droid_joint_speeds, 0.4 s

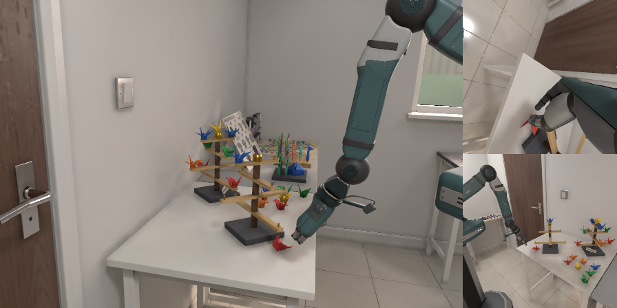R joints -46 48 126 -25 -75, 397 308 79, 62 -20 -76, -22 89 -41, 6, tips 15 32 125, 16 62 125, 6 44 74. Torso joints 715. Base. Camera -357 780 506, 92 -31 -23, -32 -95 3

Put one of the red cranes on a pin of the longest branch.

[-0.06, 0.23, -0.11, -0.26, -0.88, 0.94, 0.000, 0.000, 0.000, 0.000, 0.000, 0.000, 0.000, 0.000, 0.000, 0.000, 0.000, 0.000, 0.000]
